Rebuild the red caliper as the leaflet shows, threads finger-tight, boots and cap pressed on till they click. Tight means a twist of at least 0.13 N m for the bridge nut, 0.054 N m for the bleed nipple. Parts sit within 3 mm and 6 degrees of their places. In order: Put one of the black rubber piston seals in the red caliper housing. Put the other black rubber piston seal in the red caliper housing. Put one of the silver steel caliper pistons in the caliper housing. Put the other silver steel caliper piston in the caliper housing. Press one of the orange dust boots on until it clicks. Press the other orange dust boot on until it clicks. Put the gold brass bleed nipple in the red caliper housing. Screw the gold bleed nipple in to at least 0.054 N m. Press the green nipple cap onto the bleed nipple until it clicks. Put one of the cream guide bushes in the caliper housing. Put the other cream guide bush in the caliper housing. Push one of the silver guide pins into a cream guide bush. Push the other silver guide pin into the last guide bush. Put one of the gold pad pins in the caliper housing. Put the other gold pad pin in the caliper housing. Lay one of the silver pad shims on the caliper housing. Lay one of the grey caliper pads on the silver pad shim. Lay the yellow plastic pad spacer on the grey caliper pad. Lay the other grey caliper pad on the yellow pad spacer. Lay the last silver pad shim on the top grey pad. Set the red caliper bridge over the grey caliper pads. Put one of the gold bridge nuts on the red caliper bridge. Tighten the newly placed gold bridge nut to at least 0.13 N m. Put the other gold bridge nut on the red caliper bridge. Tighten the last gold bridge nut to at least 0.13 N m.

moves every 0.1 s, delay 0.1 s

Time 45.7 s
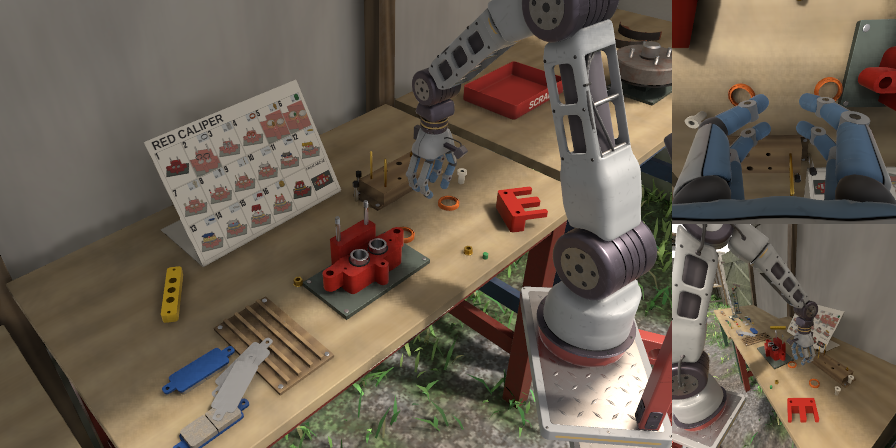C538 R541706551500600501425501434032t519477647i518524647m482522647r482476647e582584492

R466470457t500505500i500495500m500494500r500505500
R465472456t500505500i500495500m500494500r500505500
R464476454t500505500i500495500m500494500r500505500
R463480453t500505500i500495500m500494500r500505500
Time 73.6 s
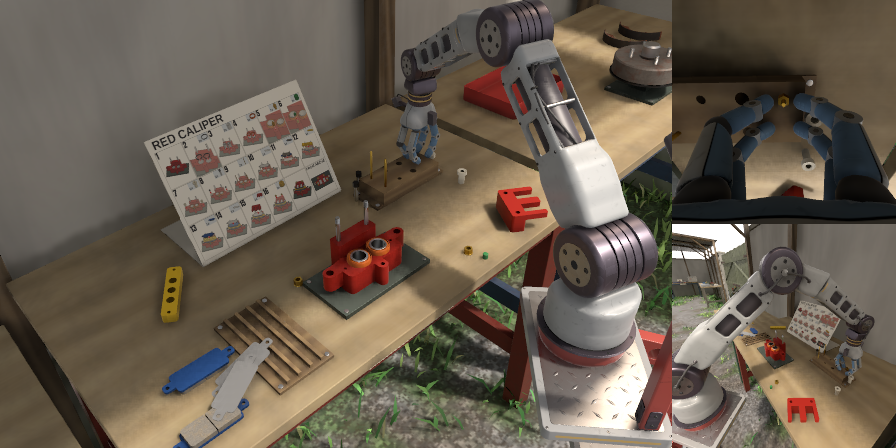C538 R541720608500600500575500567021t518481647i518519647m482519646r482481646e573611531

Rt500505500i500495500m500496500r500505500
Ri500495500
Rt500505500i500495500m500496500r500505500
Rt500505500i500495500m500496500r500505500
Rt500505500i500495500m500496500r500505500
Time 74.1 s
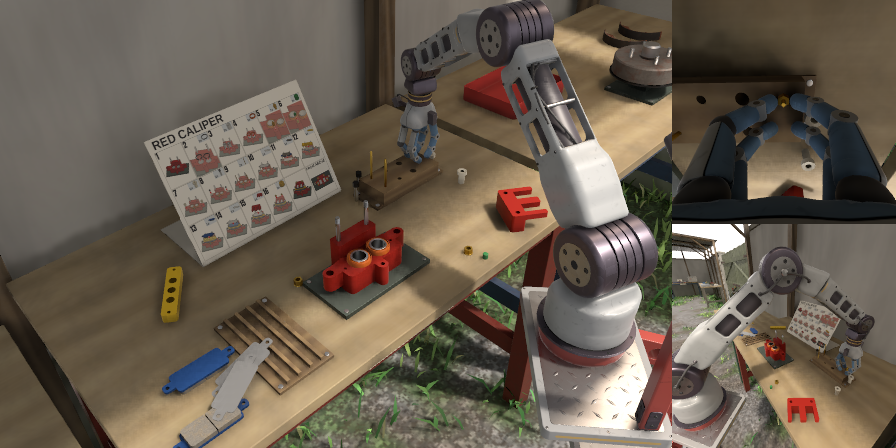C538 R541720608500600500575500567012t518486647i518514647m482516646r482485646e573611531

Rt501500500i500499500m500496500r500505500
Rm500496500r500505500
Rt500499499m500496500r500505500
Rm500496500r500505500
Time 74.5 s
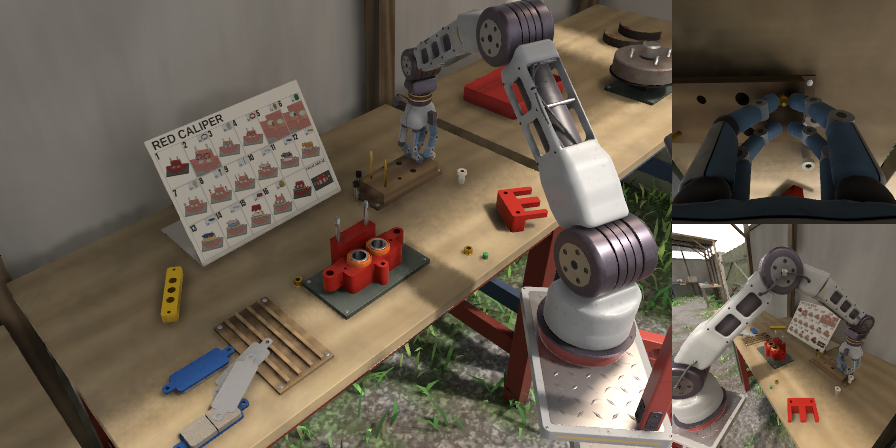C538 R541720608500600500575500567009t519487647i518513647m482511646r482491647e573611531

Rm500496500r500504500
Rm500496500
Rt500502500i500496499m500498499r500503499
Rt500504499i500493498m500496498r500505498
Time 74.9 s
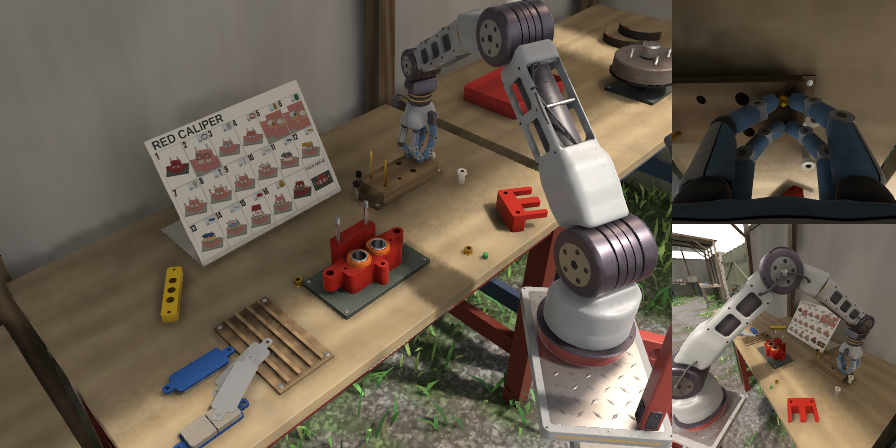C538 R541720608500600500575500567009t518487647i518512647m482508647r482494647e573611531

Rr500506497
Ri500494498m500495498
Rt500504499
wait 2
R500491500
R500480498
R498468492
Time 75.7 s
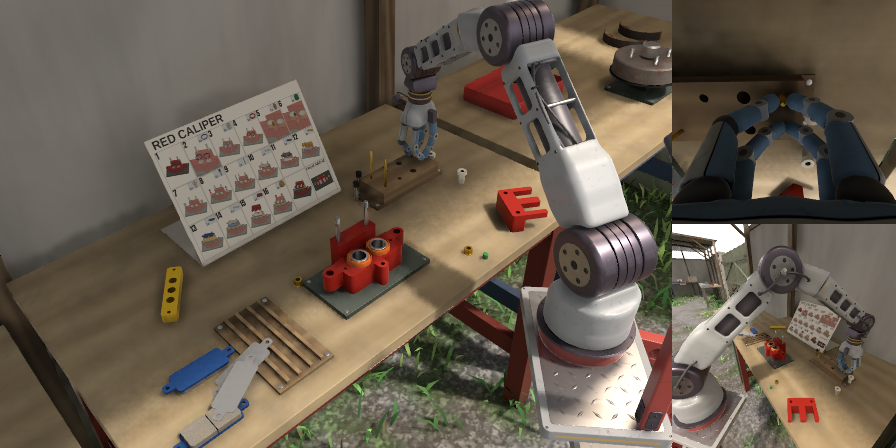C538 R541717608500600500575500567007t518488647i518511647m482508646r482495646e574611531

R496462483
R493469466t500502499i500496499m500494498r500506498
R491482451
R492492454t500501501i500500501m500497500r500501500
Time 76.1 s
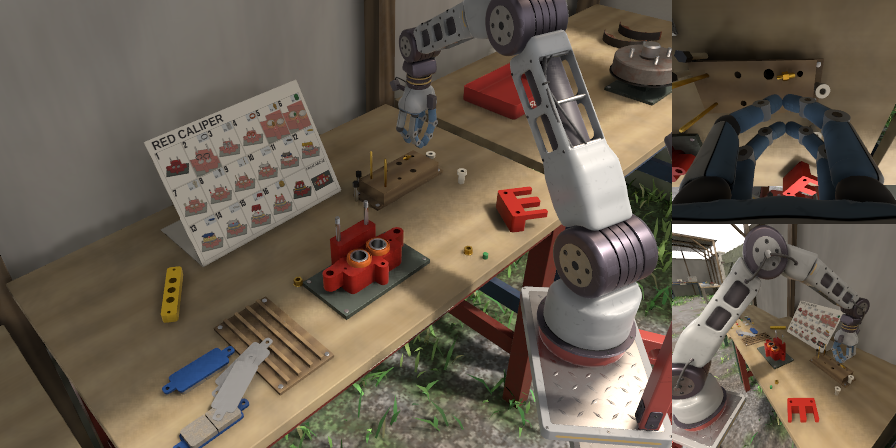C538 R539704597500600500575500567000t518491646i518506645m482508646r482495647e575602522

R496497476t500503501i500498501
Rm500496500
Rt500501500i500499500m500497499r500503499
R500498500500500500500t500504498i500495498m500492497r500507497
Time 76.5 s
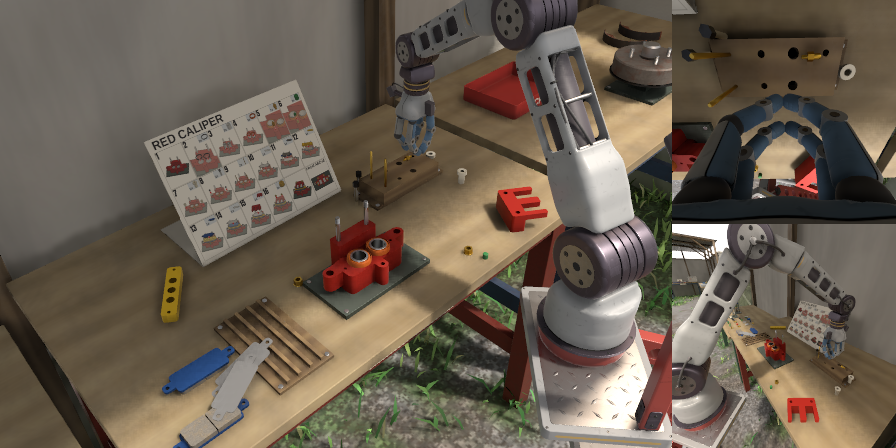C538 R537703588500600500575500567000t518492647i518506647m482507648r482494647e575596513

R500492500i500494498
R500487500
R500486500i500495498
R500488500
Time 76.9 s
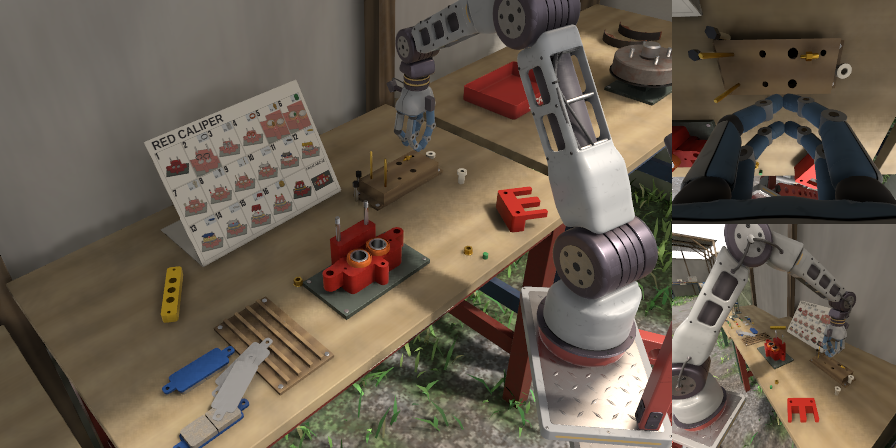C538 R537699588500600501575500567000t518493647i518505647m482506647r482494647e576595512

R500493500
hold
Rm500494497
Rr500506497
Rt500502499i500497499m500495498r500505498
Rt500490503i500510503m500509503r500491503
Rt500470507i500531506m500533506r500474505
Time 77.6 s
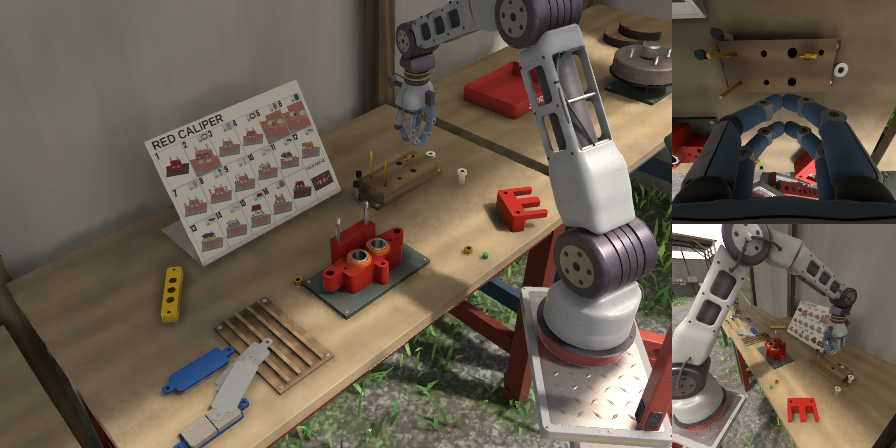C538 R537697588500600500575500567000t518492647i518505647m482506647r482494647e576594511

Rt500448504i500548505m500556503r500451504
Rt500449499i500559497m500556498r500449500
Rt500464494m500541493r500462497
Rt500480494i500526494m500521494r500472494
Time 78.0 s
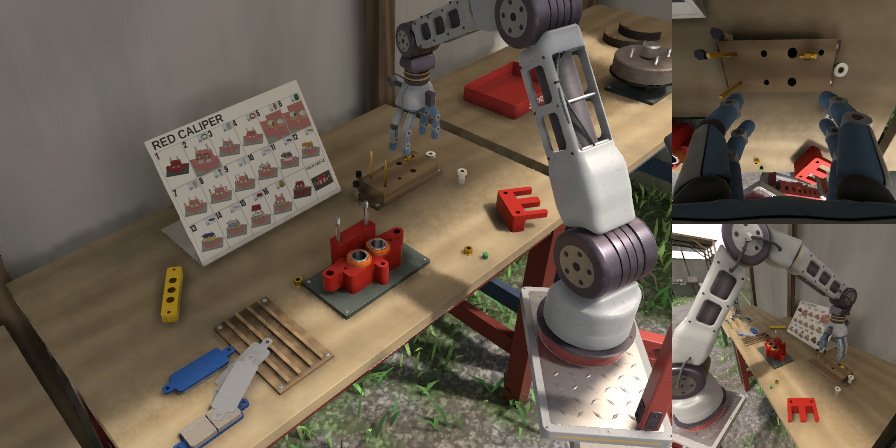C538 R537697588500600500575500567102t518439651i518557652m482561651r482446652e576594511

hold
Rm500503499r500491497
hold
Rt500503500i500499500m500499500r500500499
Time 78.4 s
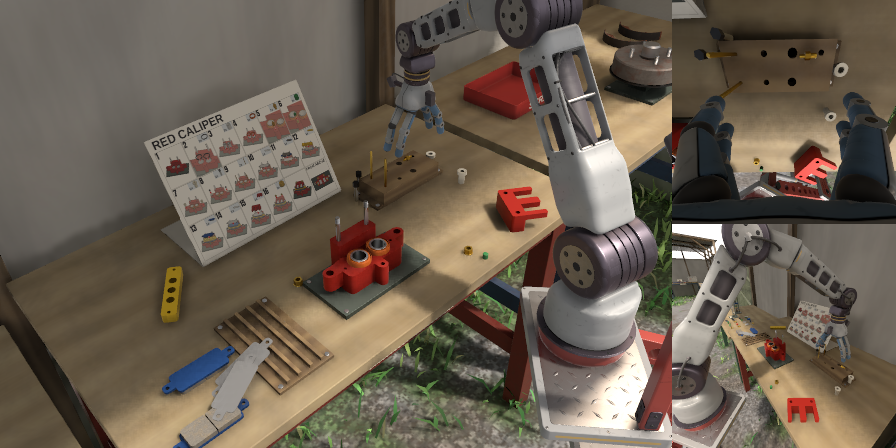C538 R537697588500600500575500567126t518426647i518574647m482574647r482426647e576594511

R500497502501496500500t500510500i500495500m500496500r500504499
R500493504501491499500t500513500i500492500m500492500r500508500
R500498508502482497500t500511500i500490500m500490500r500510500
R500509513503473496500t500507500i500490500m500490500r500510500
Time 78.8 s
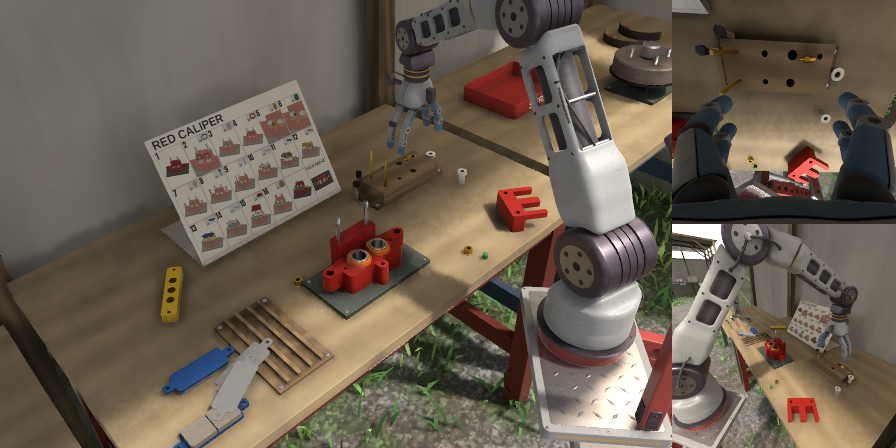C538 R537695589501600502568498573115t518437647i518568647m482568647r482432647e577594511

R500517516503465494500t500505499i500490499m500490499r500510499
R500519518502461493500t500504499i500490499m500490499r500510499
R499520519502459492500t500504500i500490500m500490500r500511500
R500521519502459492500t500506500i500490500m500490500r500511500
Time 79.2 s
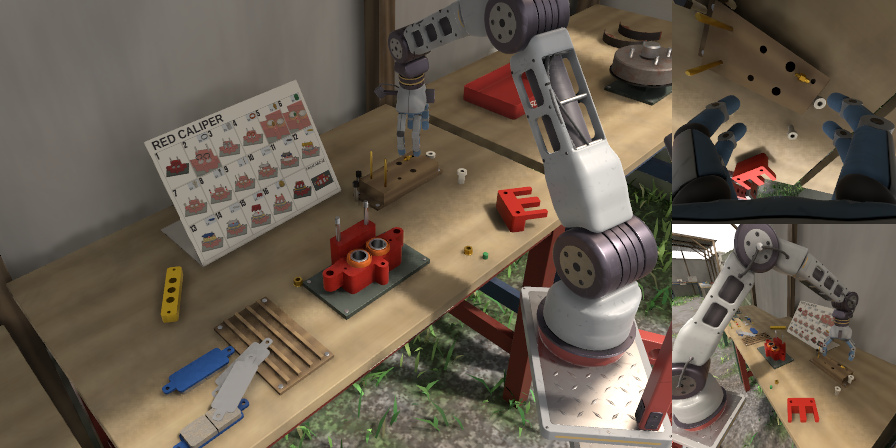C538 R537702596508599507521492597095t518444646i518555647m482555647r482445646e573598516

R499522519501459491500t500507500i500489498m500489498r500512497
R499521519500459490500t500508500i500489494m500488493r500512492
R499519517499462490500t500508500i500489489m500489489r500511488
R500516515499468491500t500508497i500489487m500489487r500510487
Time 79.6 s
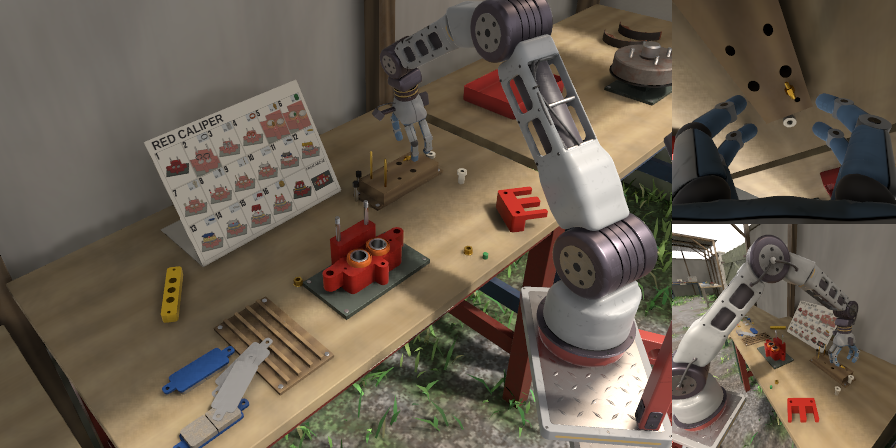C538 R538711605515598514460493591073t518452646i518541643m482541643r482461642e569605522

R500514511499476493500t500508493i500490489m500490490r500510491
R500512507500484495500t500508490i500490494m500490494r500510495
R500507504500492498500t500509488i500490498m500490498r500510499
Rt500509491i500494500m500494500r500505500
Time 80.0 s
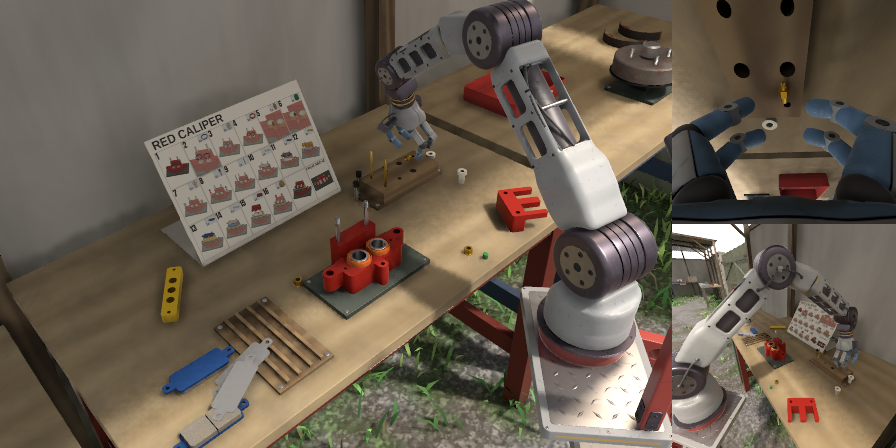C538 R538717609519597517433500574049t518463638i518529631m482528631r482473631e566609526

R500500500500500500500t500509494i500495500m500495500r500505500
Rt500507498i500495500m500496500r500504500
Rt500506500
Rt500505500
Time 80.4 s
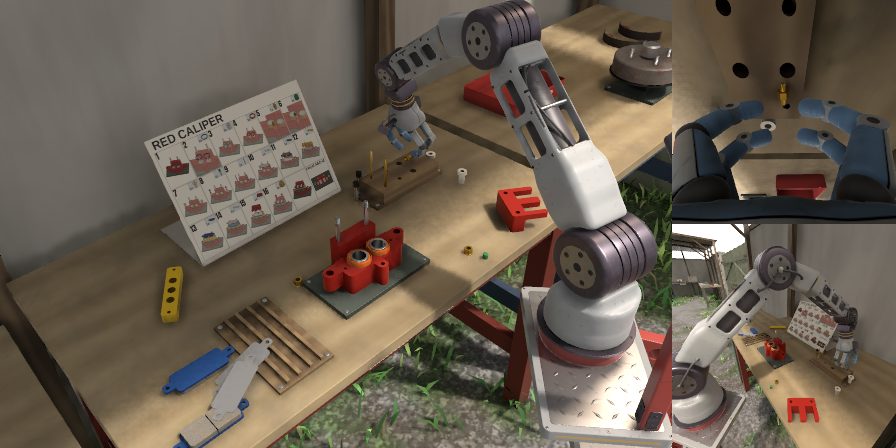C538 R538717609519597517432500574032t518473631i518522631m482522631r482479631e566610526

Rt500502500
Rt500503498i500497498m500497498r500503498
Rt500502500i500500499m500499500r500500499
Rt500501500i500499500m500499500r500501500
Rt500502501i500502501m500501501r500498501
Ri500501501r500499501
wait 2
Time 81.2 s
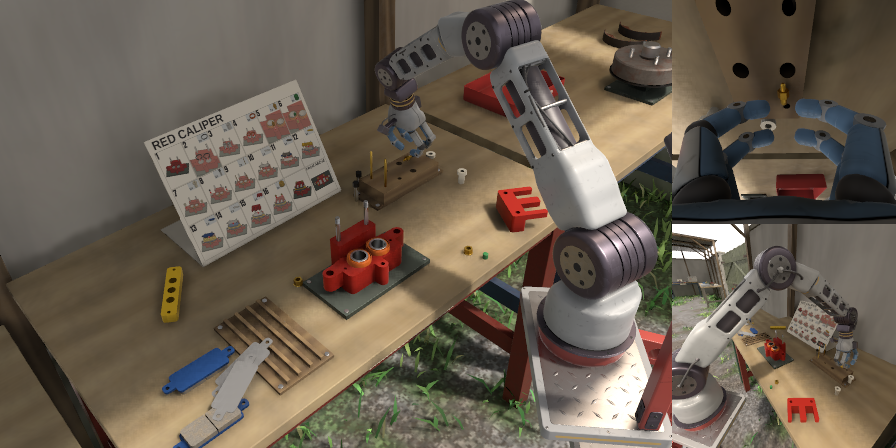C538 R538717609519597517432500574024t518480631i518520631m482520631r482480631e566610526

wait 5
R500507500
R501514500
R501516500
R500513500
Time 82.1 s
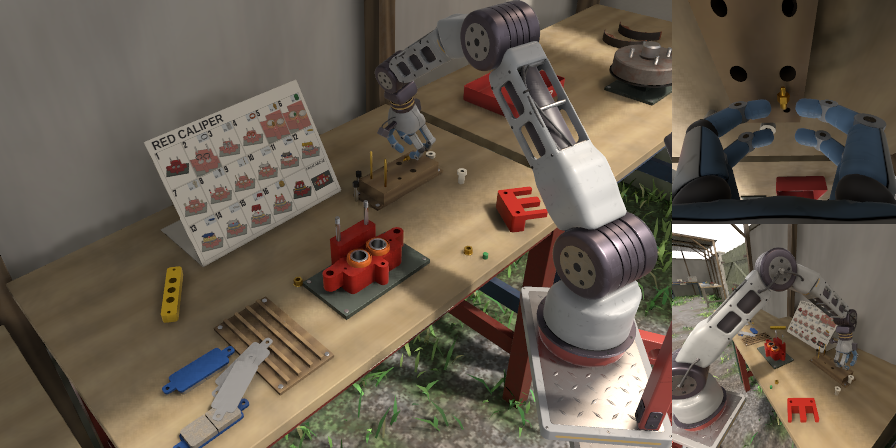C538 R538720609519597517432500574024t518480631i518520631m482520631r482480631e566611527

R500508500
R500503500
hold
hold
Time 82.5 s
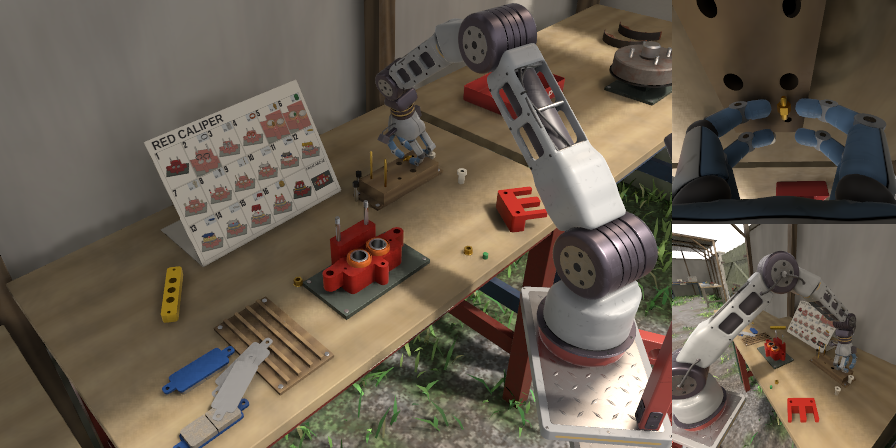C538 R538724609519597517432500574023t518480631i518520631m482520631r482480631e565612528

Rt500502500i500498500m500498500r500502500
Rt500505500i500495500m500495500r500505500
hold
Rt500504500i500495500m500495500r500505500
Rt500503500i500495500m500495500r500505500
Rt500503500i500495500m500495500r500505500
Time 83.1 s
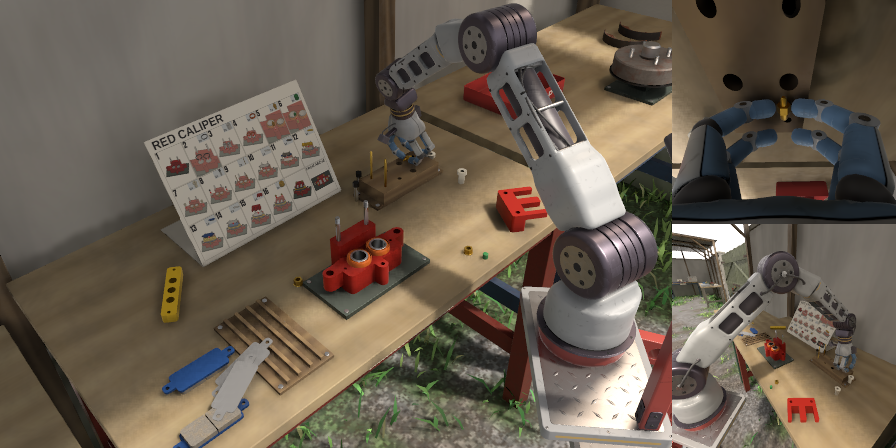C538 R538724609519597517432500574014t518485631i518515631m482515631r482485631e565612528

Rt500503500i500495500m500495500r500505500
Rt500498500i500501500m500495500r500505500
Rm500495500r500505500
Rm500495500r500505500
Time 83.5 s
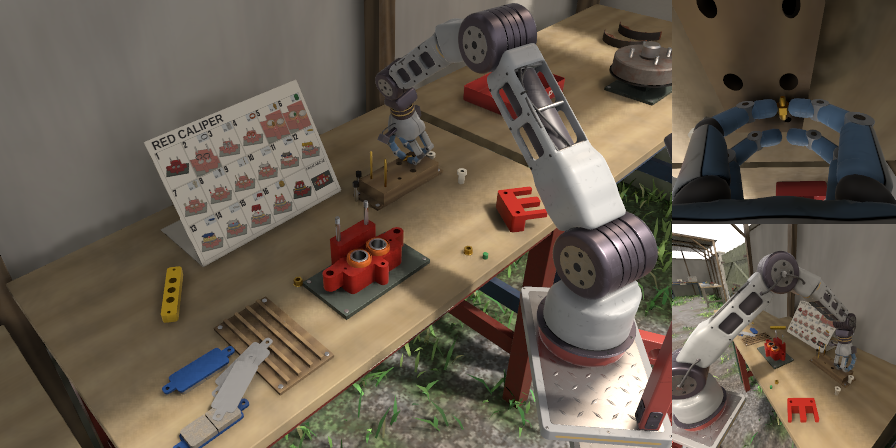C538 R538723609519597517432500574010t518486631i518512631m482510631r482490631e565612528

Rt500503499i500496499m500498499r500501499
Rt500504499i500494498m500498498r500502498
Rt500504499
Rm500498498
Rt500503499
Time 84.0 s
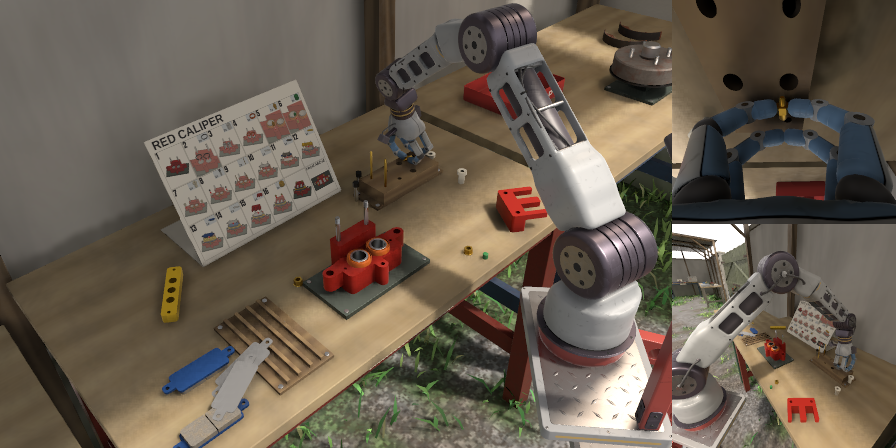C538 R538723609519597517432500574009t518487631i518512631m482506630r482493630e565612528

Rr500502499
hold
R500499500
R500490500
R502481496499501501500
R509482480495506507500
R517490463491512512500
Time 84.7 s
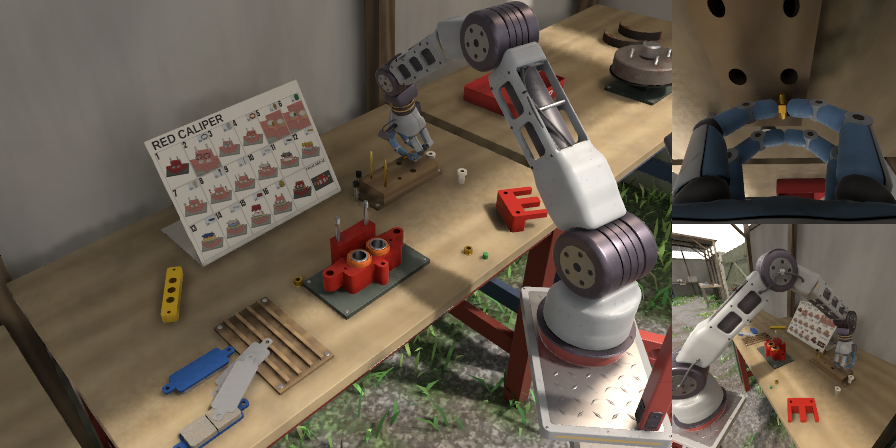C538 R538719609518597517433500574008t518487631i518511631m482506630r482493630e566610527

R523500451491516510500
R524510445493518505500
R523518444498518498500
R522522446502517493500
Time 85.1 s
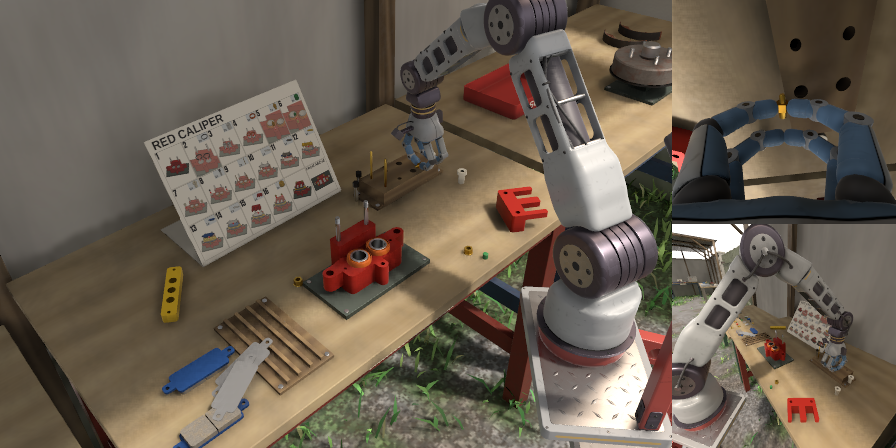C538 R546719588507600504450500587008t518487631i518511631m482506630r482493630e575600518

R519524449503516491500
R517522455504514490500
R512518467504510492500t500503498i500495498m500497498r500503498
R508513480502507495500i500496499m500497499r500503499
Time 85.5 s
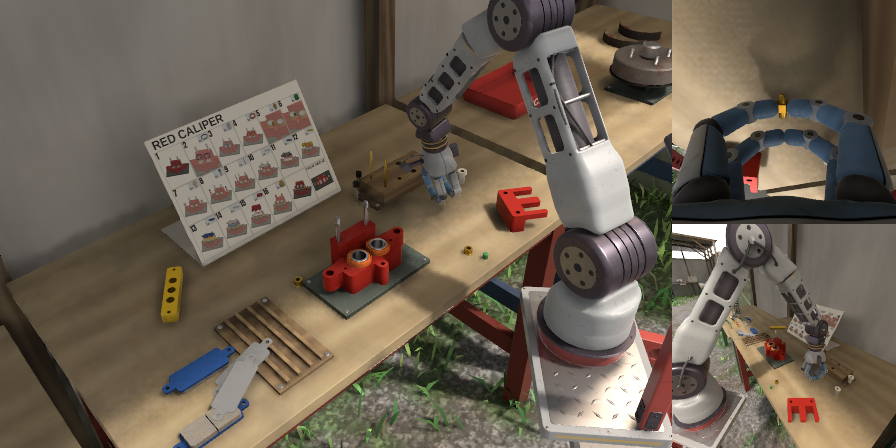C538 R554729566520598505472501596008t518487631i518511631m482506630r482493630e573595510

R504510491
R501509497500501499500i500496498
R500505500t500503499
hold
